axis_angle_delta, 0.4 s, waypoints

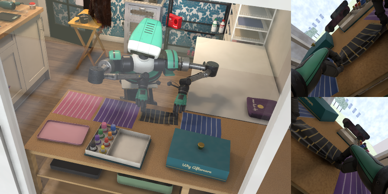R 450 -39 822, 23 -7 -97, 95 -18 24, 0, tips 14 37 125, 24 49 125, 6 50 125, -10 43 56, -22 41 51. L 508 171 820, 23 -7 -97, -87 44 -24, 5, tips 16 -38 123, 22 -59 125, 6 -58 124, -10 -40 66, -22 -39 60. Base. Camera 1880 -330 1993, -79 17 -59, 16 99 7

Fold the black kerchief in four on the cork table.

right position: -0.5 0.2 0.1; rotation: -0.48 0.00 0.88 0.1; gripper: 4.0; thumb: 0.1 -1.8 -0.1; index: 0.0 2.5 0.1; middle: 0.0 2.4 0.0; ring: 0.0 -0.2 0.5; little: 0.1 -0.2 0.6
left position: -0.6 0.2 0.1; rotation: -0.77 -0.43 -0.47 0.1; gripper: 4.3; thumb: -0.1 2.2 0.1; index: 0.2 -1.6 0.0; middle: 0.1 -1.8 0.1; ring: 0.0 0.0 -0.1; little: 0.0 0.0 0.0
base: 0.0 0.0 0.0
